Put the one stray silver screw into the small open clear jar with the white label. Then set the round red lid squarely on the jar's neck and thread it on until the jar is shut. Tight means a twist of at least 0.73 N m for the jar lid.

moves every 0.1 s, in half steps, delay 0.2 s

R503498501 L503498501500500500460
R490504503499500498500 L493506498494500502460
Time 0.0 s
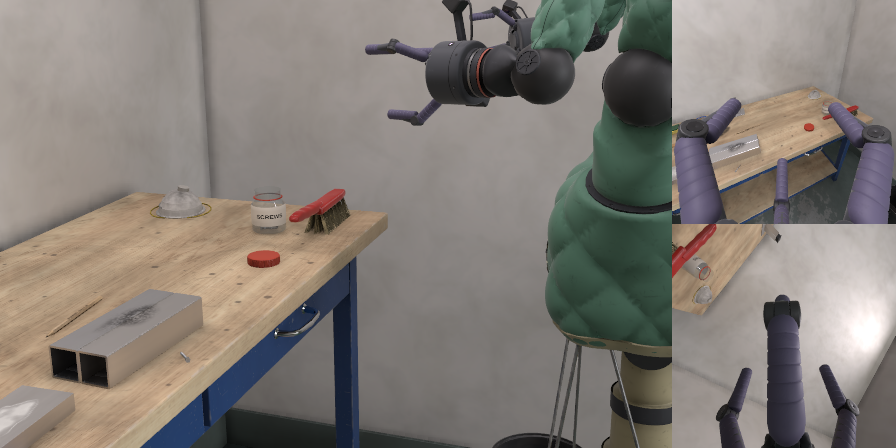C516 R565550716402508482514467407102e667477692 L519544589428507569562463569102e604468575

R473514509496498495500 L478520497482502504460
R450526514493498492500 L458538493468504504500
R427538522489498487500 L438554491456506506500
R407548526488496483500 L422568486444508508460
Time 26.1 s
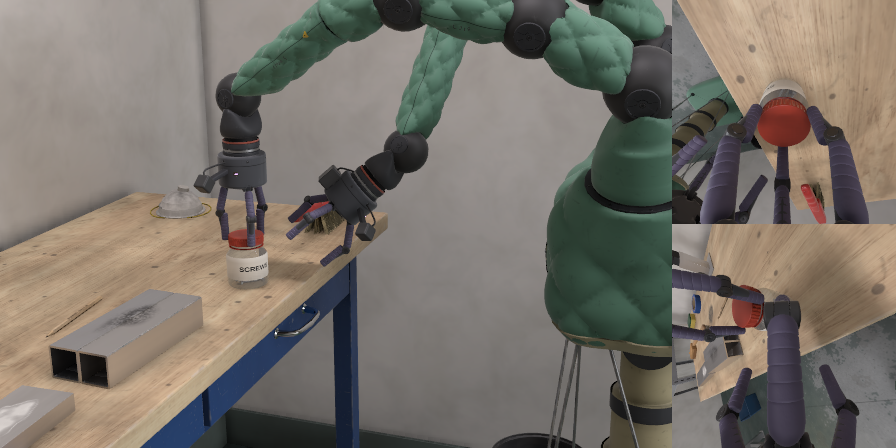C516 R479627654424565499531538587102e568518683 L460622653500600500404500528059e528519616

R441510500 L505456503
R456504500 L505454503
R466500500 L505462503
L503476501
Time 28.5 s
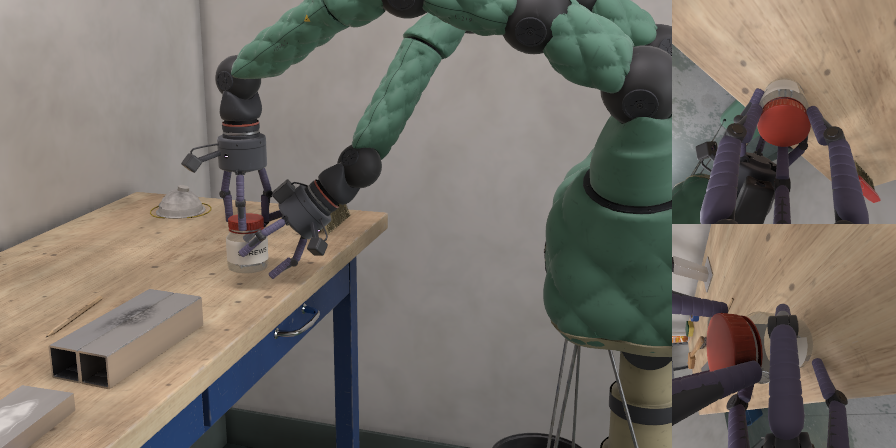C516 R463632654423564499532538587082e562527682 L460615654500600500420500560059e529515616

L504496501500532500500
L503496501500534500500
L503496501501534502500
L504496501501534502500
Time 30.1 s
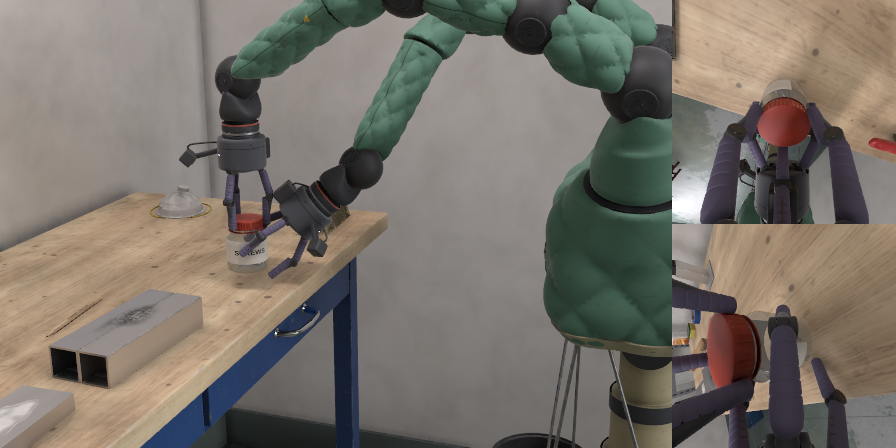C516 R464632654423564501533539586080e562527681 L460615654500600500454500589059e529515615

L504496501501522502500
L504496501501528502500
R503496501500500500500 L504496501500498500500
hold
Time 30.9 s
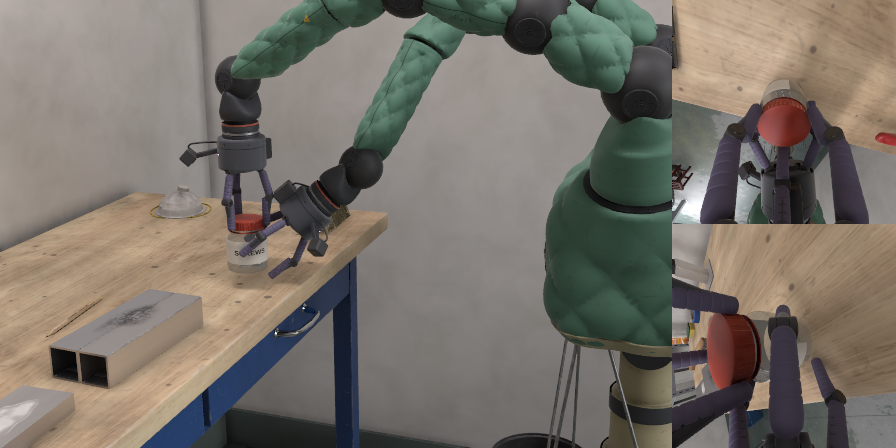C516 R464632654423564500532539586080e562527681 L460615653500600500459500591059e529514615

hold
hold
hold
hold
L503496501
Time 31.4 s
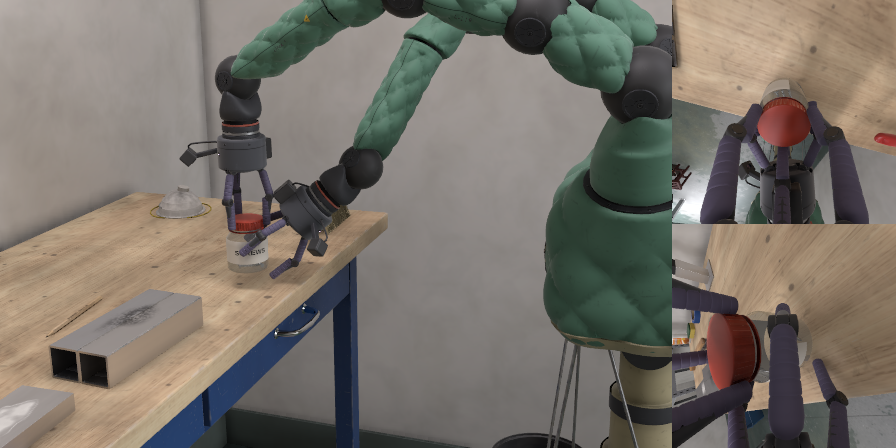C516 R464632654423564501533539586097e562527681 L460615654501600500458500591059e529515615

R505496503
R521494501 L503506501
R543490503 L503518501
R568478501 L503528501
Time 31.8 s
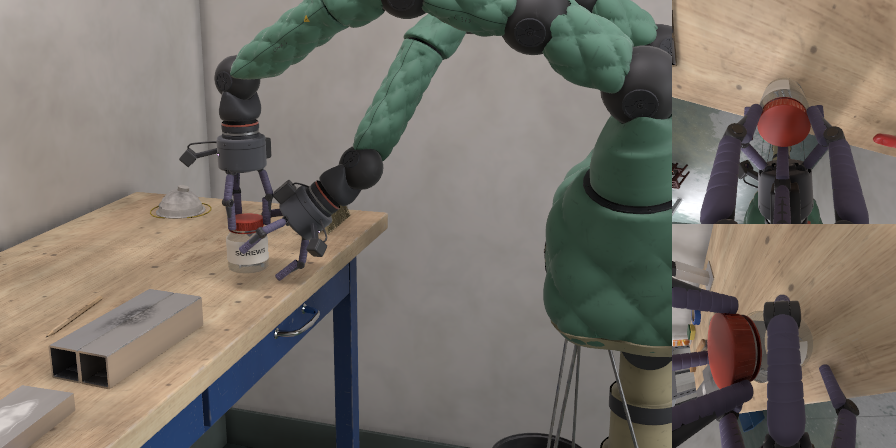C516 R464631654423564502534539586102e562527681 L460615654501600500457500590059e529515616

R584462500 L503530501
R595444501 L503528501
R597430500 L503524501501500502500
R589426501 L503514501
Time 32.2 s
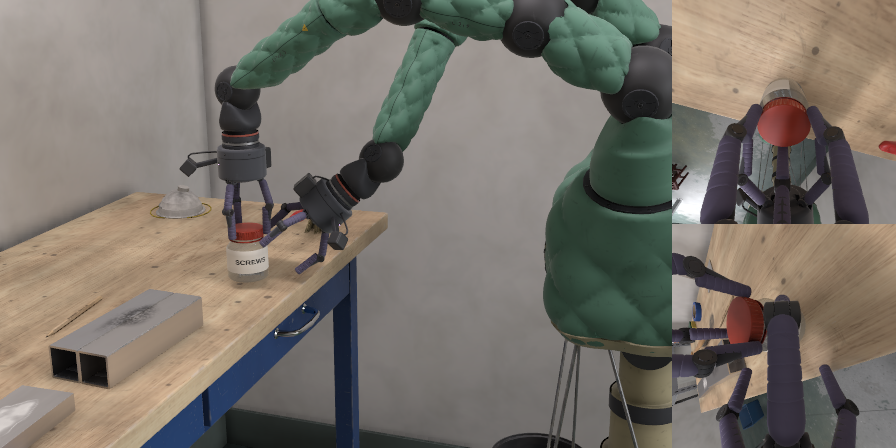C516 R476627653423564502534539586102e568518682 L460620654501600500457500590059e528518616

R578426500
R563434500
R551444500
R534462502
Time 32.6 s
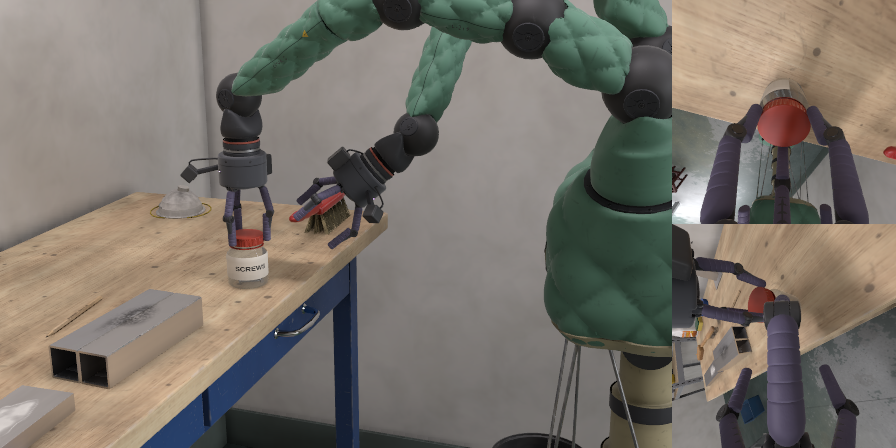C516 R490615653423564502534539586102e577504683 L460622654500600500457500590059e528519616

hold
hold
hold
hold
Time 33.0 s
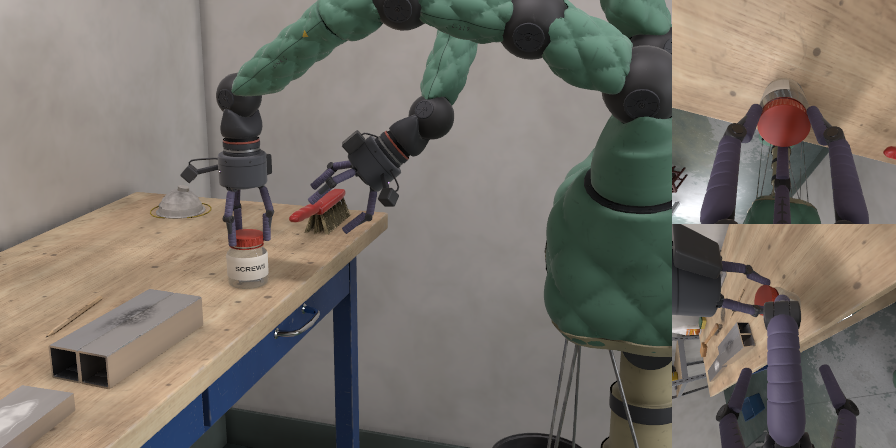C516 R494610653423564502534539586102e580500684 L460622654500600500457500590059e528519616

L503496501
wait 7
L504496501500500500519
hold
hold
hold
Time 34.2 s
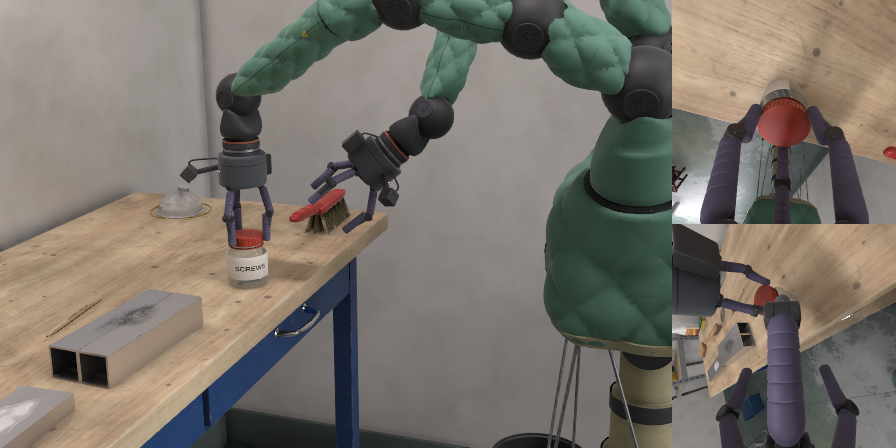C516 R494610653423564502534538586102e580500684 L460622654500600500457500590059e528519616

L503496501
hold
L503494501
L504478501
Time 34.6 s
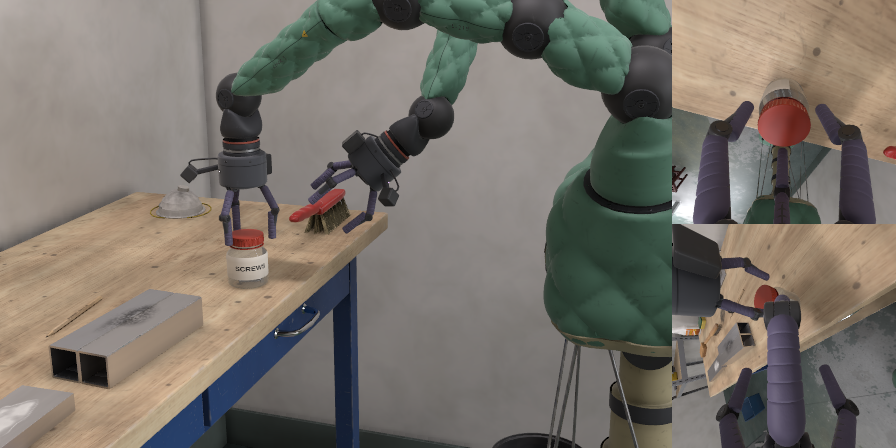C516 R494610653423564502534538586102e580500684 L460622654500600500457500590078e528519616

L508458498501500504500
L517434494504500513500
L530420490507500523500
L546418487509500527500
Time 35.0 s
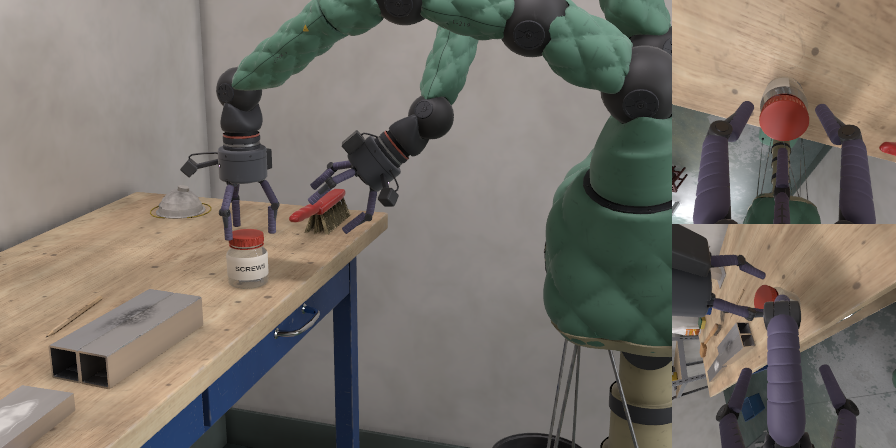C516 R493610653423564502534538586102e580500684 L460617653498600501457498590078e530514615

L558424483509500527500
L558438483508500525500
L552452485507500521500
L535470491
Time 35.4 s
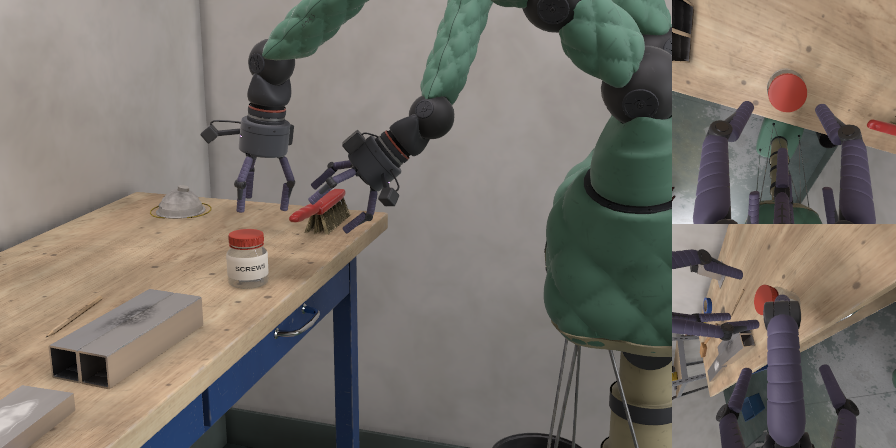C516 R494610653423564502534538586102e580500684 L468604651482598506458487590078e540496606

L520484498
hold
hold
hold
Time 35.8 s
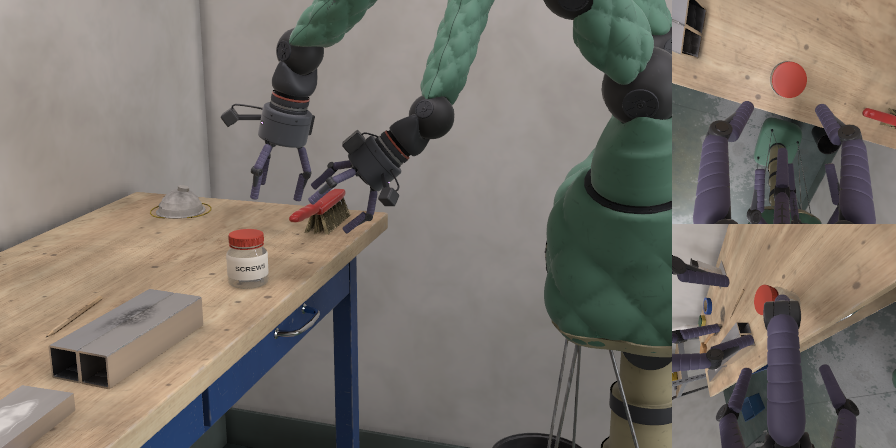C516 R494610653423564502534538586102e580500684 L472601650477597508459483590078e545491603

hold
L503490482502500506500
L498484463504500511500
L496476436508500518500
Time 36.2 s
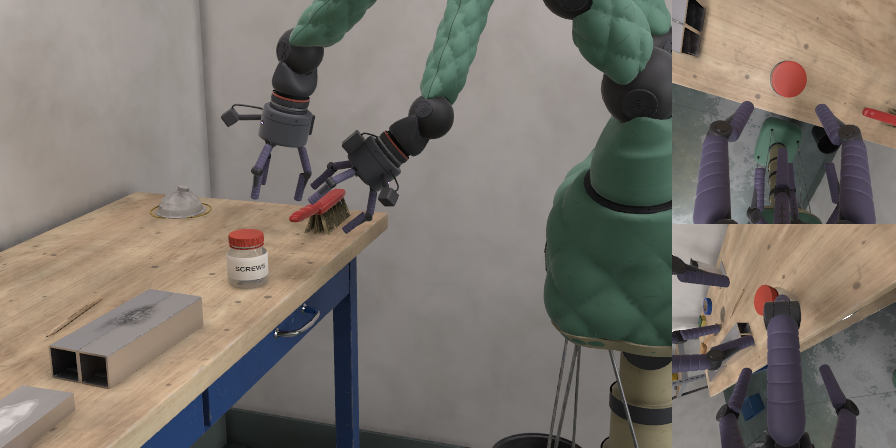C516 R494610653423564502534538586102e580500684 L472601649476597508459483590078e545491603

R501496502498500501500 L492468418510500524500
R485494507488500495500 L491464406511502528500
R463492514475500489500 L491462402512502530500
R438490522462500481500 L491464408511500528500
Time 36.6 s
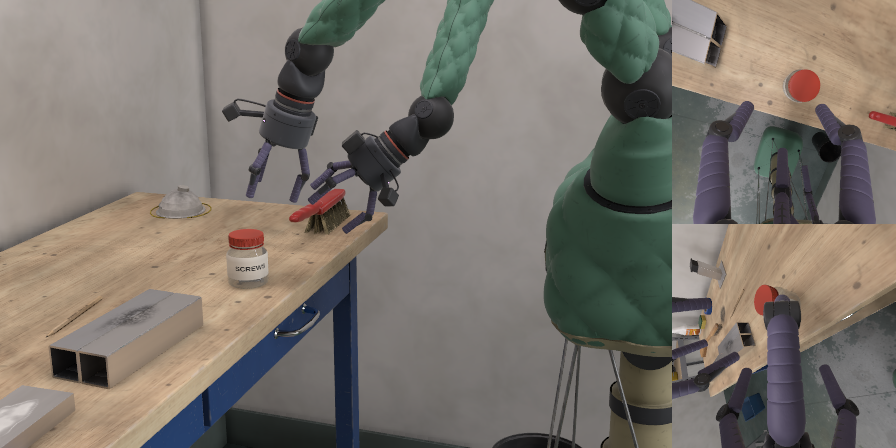C516 R493610653423564501534540585102e580500684 L471597637465593513462473589078e551486593

R423492527454500475500 L492468418510500524500
R423492527453500473500 L494474437508500518500
R430494523456500474500 L495478453506500513500
R437496519461500477500 L499482465504500511500
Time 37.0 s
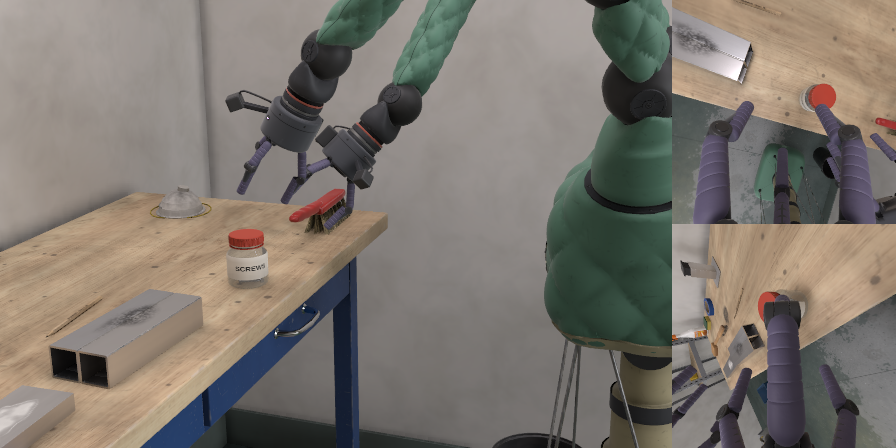C516 R481610657432572485540554574102e576502693 L469592622452585519468462587078e559482583

R443504512465500478500 L501486477502500508500
R449512506468502479500
R454520502472502478500
R461526498474502479500
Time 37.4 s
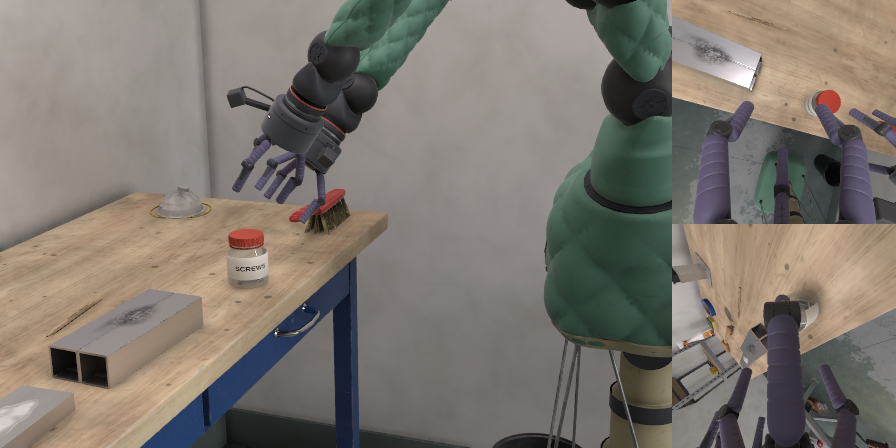C516 R471611659442575469549562561102e568506699 L468590617448583521469459586078e561481580

R472530492477502480500
R485526492482502485500
hold
hold
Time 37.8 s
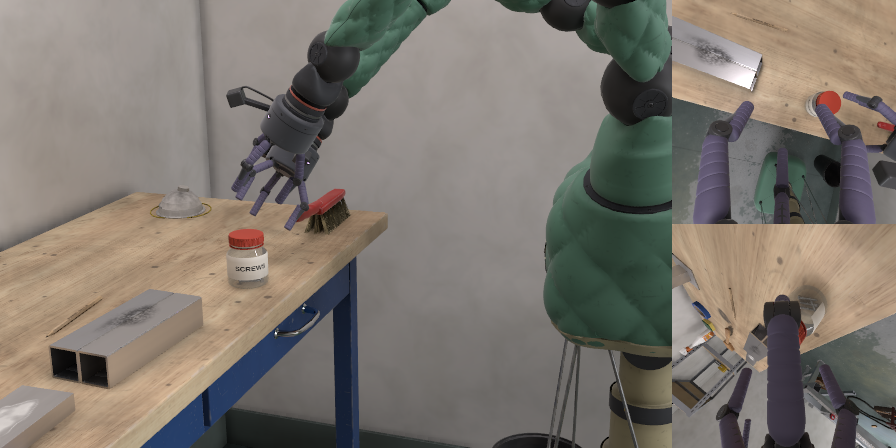C516 R465616658451577459557564552102e562514700 L468590617448583521469459586078e561481580

R503496501498500501500
hold
L503498501
hold
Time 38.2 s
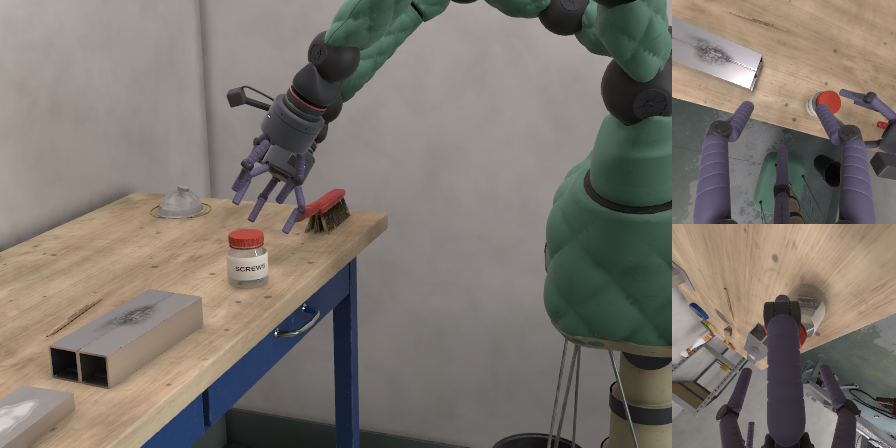C516 R465617658452577458558564550102e561515700 L468590617448583521469459586078e561481580

hold
R496510493
R487524485
R477540476
R470546472
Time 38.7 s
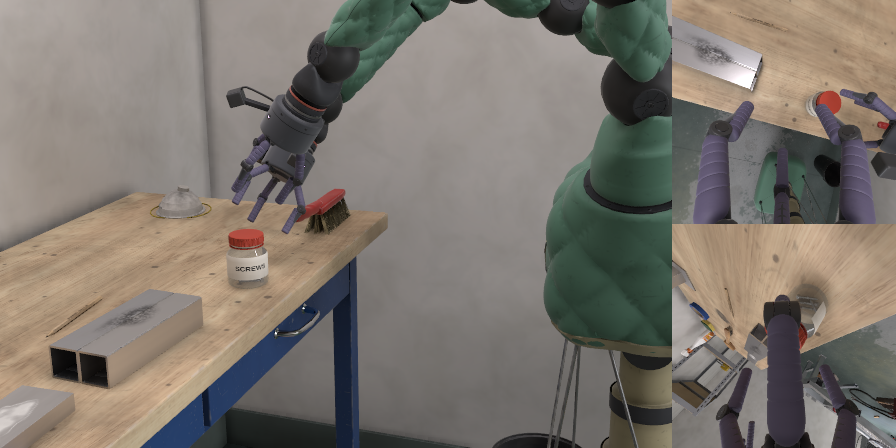C516 R464618657451577458558564550102e560517699 L468590617448583521469459586078e561481580

R472546471
R476542476
R481532481
R487524487
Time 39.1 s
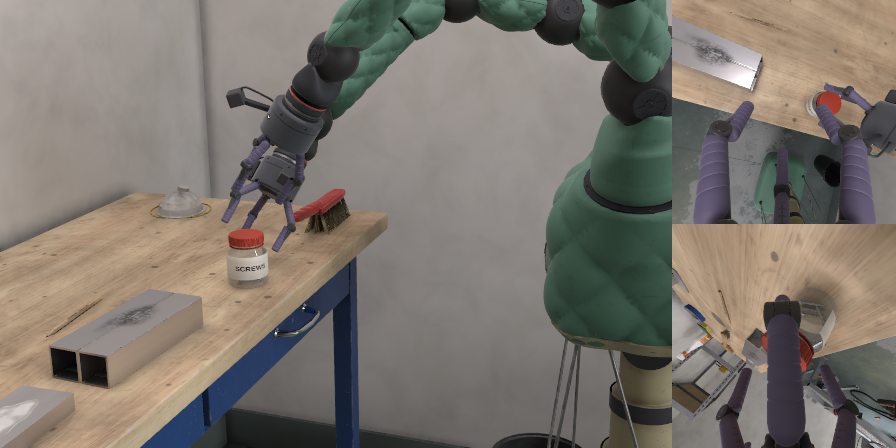C516 R459626653452577458558564551102e556527695 L468590617448583521469459586078e561481580

R493512492
hold
R500498500
hold
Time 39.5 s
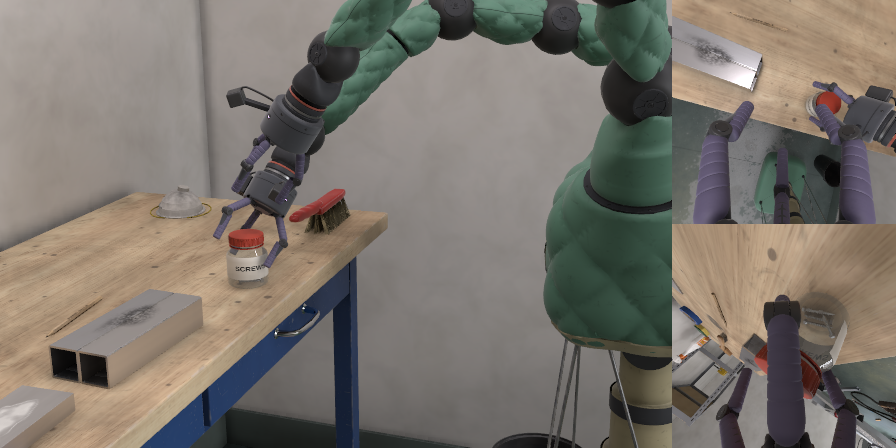C516 R456630650452577458558564550102e555532693 L468590617448583521469459586078e561481580

hold
hold
R504496501500500500460
R504496501500500500460
R504496501500500500460
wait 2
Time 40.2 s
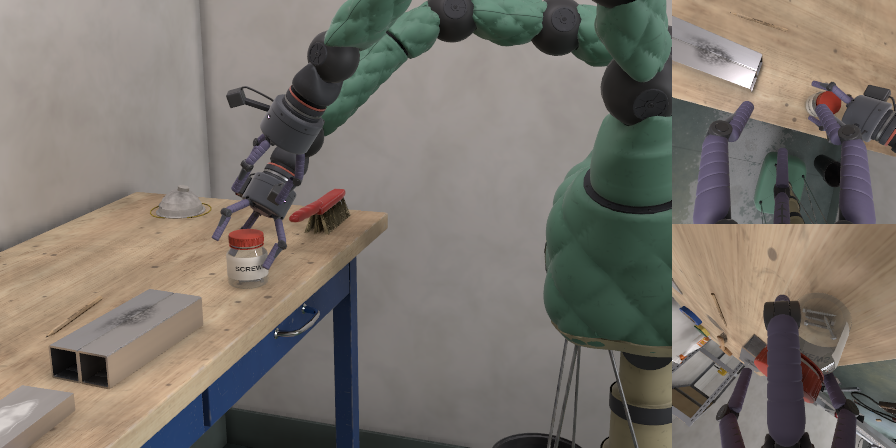C516 R456630650452577458558564550102e555532693 L468590617448583521469459586078e561481580

R503496501498500501460
R503498501498500501460
R503498503500500500460
R504498501500500500460
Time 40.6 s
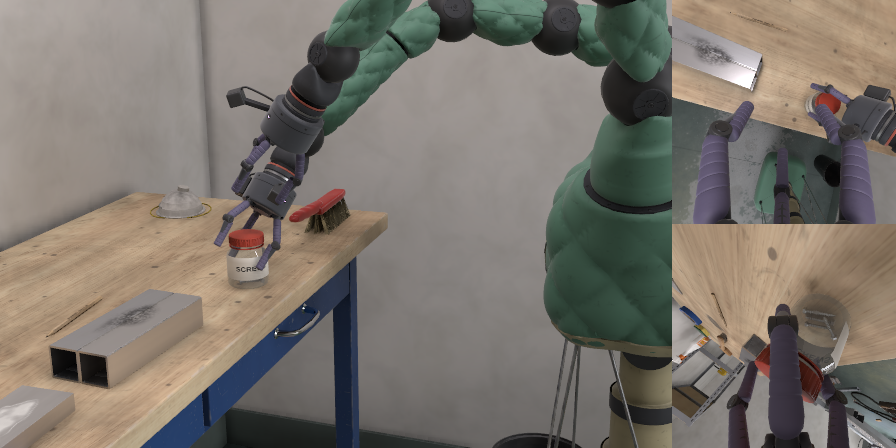C516 R456630650452577458558564550082e555532693 L468590617448583521469459586078e561481580

R504498501
hold
hold
hold
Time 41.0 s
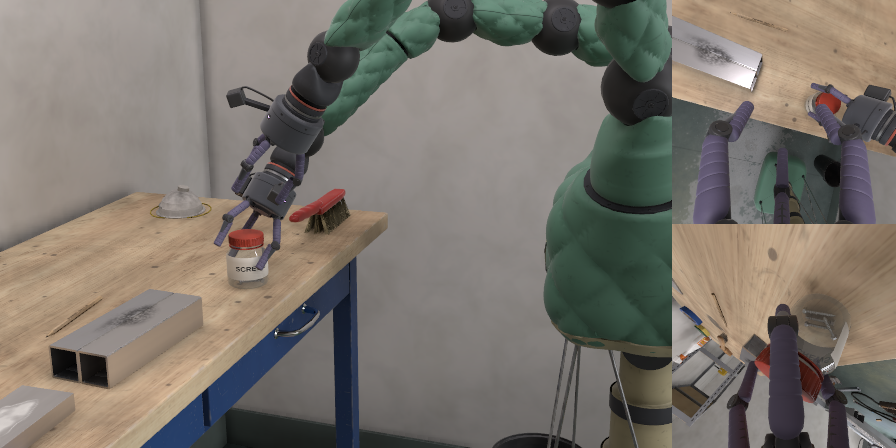C516 R456630650452577458558564550082e555532693 L468590617448583521469459586078e561481580

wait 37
R503488501
R503474503
R502456514
R504440537
R506442565
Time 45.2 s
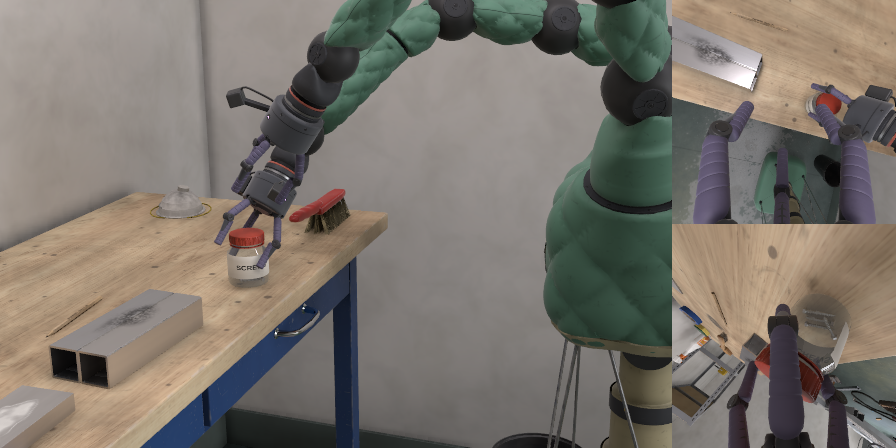C516 R456628650452577458558564550082e555530693 L468590617448583521469459586078e561481580

R508454596
R509470619
R509484632
R511492637
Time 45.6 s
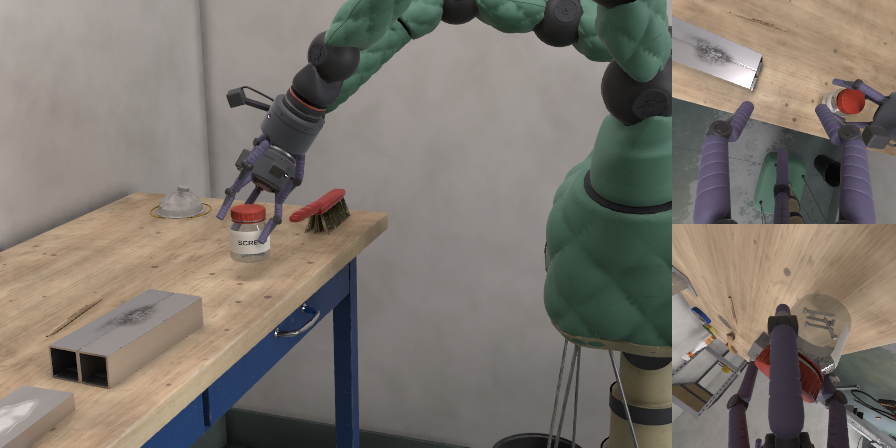C516 R457620664452577458558564550082e558524702 L468590617448583521469459586078e561481580

R511494637
R510494640
R510496640 L504496501
R512498639
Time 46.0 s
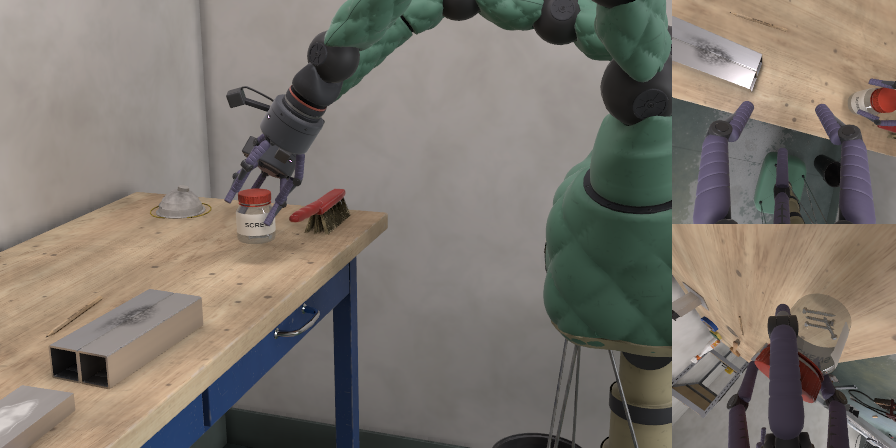C516 R458619687451576457558564550082e561524714 L468590617448583521469459586078e561481580

R512498639
R512500635
R510504629
R509510617
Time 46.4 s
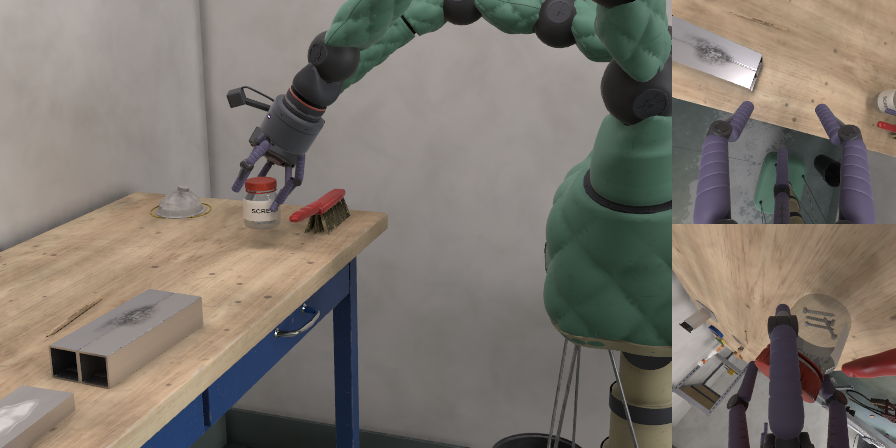C516 R459620710452576457558564550082e564528725 L468590617448583521469459586078e561481580

R510520602
R509532579
R507540554
R505542530
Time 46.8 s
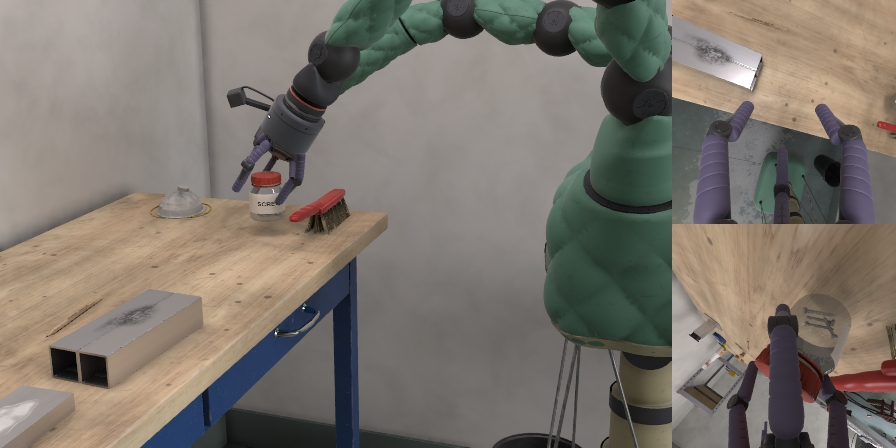C516 R461623728452576457558564550082e566536732 L468590617448583521469459586078e561481580

R504536513
R503524503
R503512501
hold
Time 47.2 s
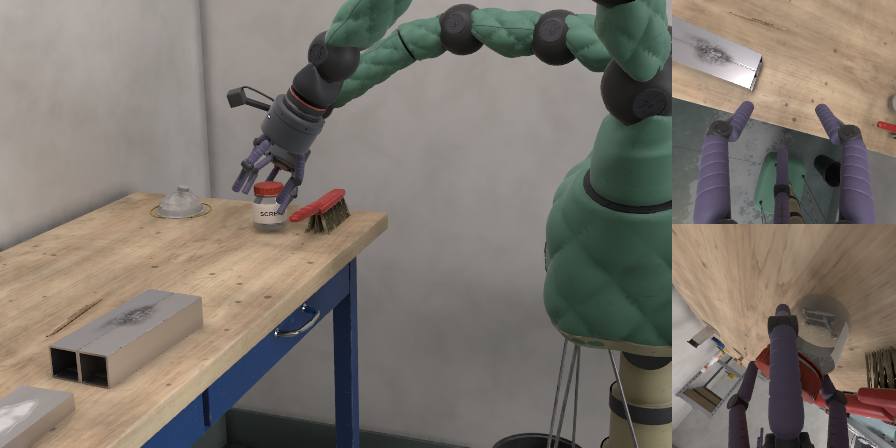C516 R461630732452577458558564550082e565543733 L468590617448583521469459586078e561481580

hold
hold
hold
hold
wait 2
